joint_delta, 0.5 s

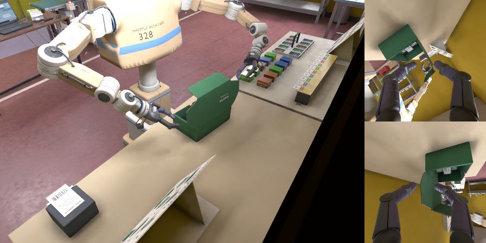R joints 85 63 -112 101 -18 17 -21, 451 -233 164, 34 71 -62, -89 45 3, 38, tips 0 -27 146, 0 27 146. L joints 69 54 -83 74 -36 45 -82, 480 229 193, 19 -88 -43, 84 -8 53, 37, tips 0 27 146, 0 -27 146. Torso joints 607. Base. Camera 1033 -792 831, -53 55 -64, 72 69 -1

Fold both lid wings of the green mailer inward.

R438339511119576910391501t500500500i500500500 L518385504323387561733499t500499500i500500500 B500500500
